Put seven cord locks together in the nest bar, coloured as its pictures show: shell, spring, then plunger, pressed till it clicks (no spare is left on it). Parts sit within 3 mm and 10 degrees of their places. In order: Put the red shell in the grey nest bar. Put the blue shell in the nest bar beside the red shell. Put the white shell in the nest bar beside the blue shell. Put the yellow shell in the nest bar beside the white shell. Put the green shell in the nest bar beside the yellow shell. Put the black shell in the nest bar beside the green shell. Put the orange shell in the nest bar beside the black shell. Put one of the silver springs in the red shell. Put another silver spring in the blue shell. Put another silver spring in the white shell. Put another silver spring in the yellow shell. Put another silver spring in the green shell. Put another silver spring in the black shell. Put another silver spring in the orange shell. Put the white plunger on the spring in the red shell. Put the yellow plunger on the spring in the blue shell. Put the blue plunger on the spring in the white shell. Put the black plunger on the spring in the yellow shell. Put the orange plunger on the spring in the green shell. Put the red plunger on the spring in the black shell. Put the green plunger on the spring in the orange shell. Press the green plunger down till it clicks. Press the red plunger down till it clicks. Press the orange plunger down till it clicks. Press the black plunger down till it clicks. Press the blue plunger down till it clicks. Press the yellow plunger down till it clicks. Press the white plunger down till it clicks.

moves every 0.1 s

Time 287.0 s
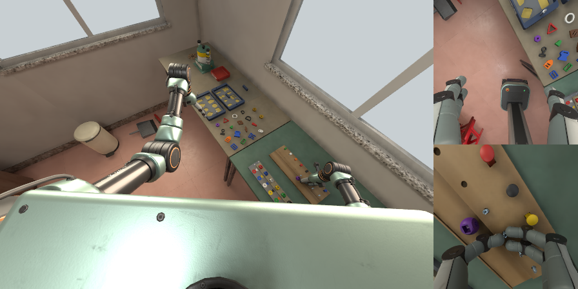C562 R632713296500600500600500496001t500489629i512508630m488507630e606616231 L468650372500600500600500494126t500575645i512426647m488426647e457608295

R499493499
R499487499
R497483499
R489479495500501500500
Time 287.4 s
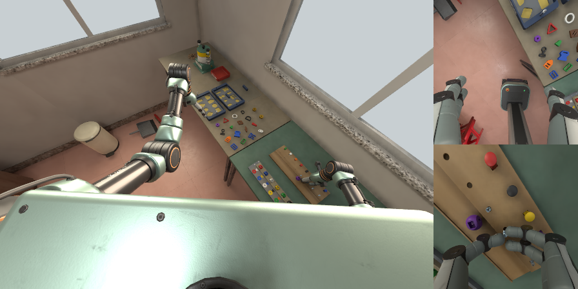C562 R631708296500600500600500496000t500490630i512508631m488506630e608614228 L468650372500600500600500494126t500575645i512426647m488426647e457608295

R478480488500502500500
R464486481500502500500
R453494477500502500500
R448498474500503501500
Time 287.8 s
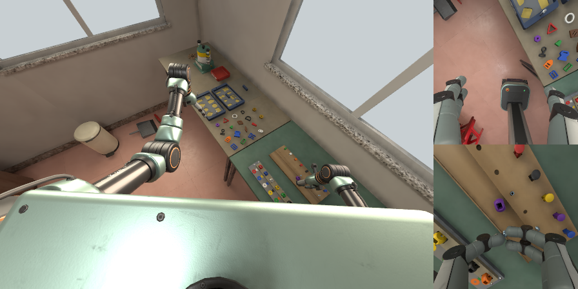C562 R618703290501600500600499493000t500490630i512508631m488506630e608612217 L468650372500600500600500494126t500575645i512426647m488426647e457608295

R449499475500503501500
R453500477500503500500
R460501481500502500500i500498499
R470502485
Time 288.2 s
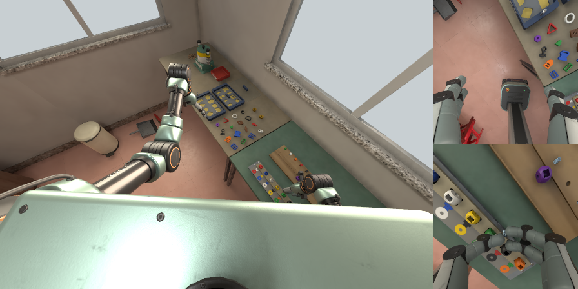C562 R599703281500600501599500489000t500490630i512508631m488506630e598615207 L468650372500600500600500494126t500575645i512426647m488426647e458608295

R480502489
R488502494
R494502497
R498501498499501500500
